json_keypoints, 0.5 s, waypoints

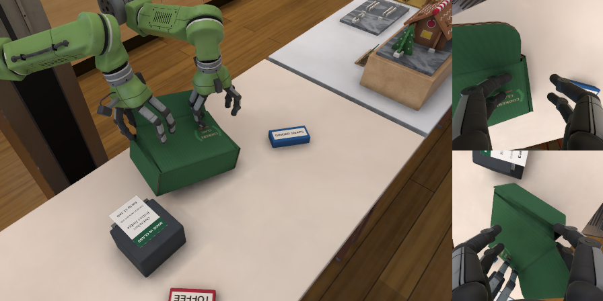R 448 -42 977, 29 3 -96, -95 -12 -29, 86, tips 19 -51 146, 18 51 147, -18 53 146, -18 -51 147. L 524 132 940, 6 4 -100, 54 84 6, 62, tips 19 44 146, 18 -34 145, -18 -47 146, -18 44 146. Base. Camera 920 -455 1570, -35 57 -74, 85 52 -1
{"right": {"points": [412.6, -46.1, 1091.6, 497.7, -36.0, 992.4, 397.5, -48.2, 961.4], "thumb": [18.5, -50.7, 146.4], "index": [18.4, 50.9, 146.8], "middle": [-18.4, 52.8, 146.3], "ring": [-18.4, -51.3, 146.8]}, "left": {"points": [517.5, 127.3, 1059.7, 546.5, 165.8, 942.5, 502.3, 97.3, 937.5], "thumb": [18.7, 43.9, 146.2], "index": [18.4, -33.8, 145.2], "middle": [-18.4, -46.6, 146.2], "ring": [-18.4, 44.4, 146.5]}, "base": [0.0, 0.0, 0.000]}

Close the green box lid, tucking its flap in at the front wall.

{"right": {"points": [412.1, -7.8, 1081.7, 497.5, 1.2, 982.7, 397.4, -8.9, 951.5], "thumb": [18.5, -50.9, 146.4], "index": [18.4, 51.1, 146.7], "middle": [-18.4, 44.7, 146.9], "ring": [-18.4, -50.8, 146.7]}, "left": {"points": [541.5, 93.0, 1052.6, 542.1, 145.9, 933.1, 543.0, 42.4, 932.1], "thumb": [18.8, 43.0, 146.1], "index": [18.4, -56.3, 145.9], "middle": [-18.4, -44.7, 146.1], "ring": [-18.4, 44.1, 146.6]}, "base": [-0.4, -0.5, 0.000]}
